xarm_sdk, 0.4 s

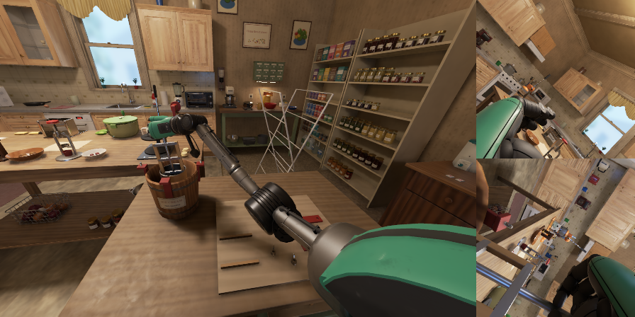R 771 -203 1178, 95 -19 -23, 18 98 -10, 0, tips 18 37 106, 19 55 107, 6 45 63, -10 43 56, -22 42 50. L 531 252 1245, 83 -55 9, -51 -82 -25, 96, tips 15 12 123, 21 -106 124, 4 -106 125, -13 -107 122, -28 -104 102. Base. Head -36 23. Camera 98 -83 1372, 72 -54 -45, -59 -81 3
right.set_servo_cartesian([771.2, -202.7, 1178.0, -156.9, 75.5, -167.7])
right.set_gripper_position(0)
right.move_thumb(17.9, 37.0, 105.8)
right.move_index(18.7, 55.1, 107.4)
right.move_middle(6.2, 44.8, 62.9)
right.move_ring(-10.0, 43.1, 55.8)
right.move_little(-21.9, 41.9, 50.5)
left.set_servo_cartesian([531.2, 252.0, 1244.9, -71.0, -74.4, -141.5])
left.set_gripper_position(850)
left.move_thumb(15.1, 12.0, 123.1)
left.move_index(21.1, -105.7, 124.2)
left.move_middle(4.0, -106.2, 125.3)
left.move_ring(-12.5, -106.8, 121.6)
left.move_little(-28.1, -104.4, 102.2)
base.move(0.0, 0.0, 0.0)
head.move(-36.2, 22.5)

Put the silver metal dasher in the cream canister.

right.set_servo_cartesian([766.9, -211.3, 1165.4, -169.7, 77.0, -180.6])
right.set_gripper_position(5)
right.move_thumb(19.3, 52.2, 97.8)
right.move_index(23.4, 37.2, 92.2)
right.move_middle(6.2, 44.4, 63.0)
right.move_ring(-10.1, 43.3, 55.7)
right.move_little(-21.4, 41.5, 50.8)
left.set_servo_cartesian([531.2, 252.1, 1244.6, -71.0, -74.5, -141.5])
base.move(-0.1, 0.1, 0.0)
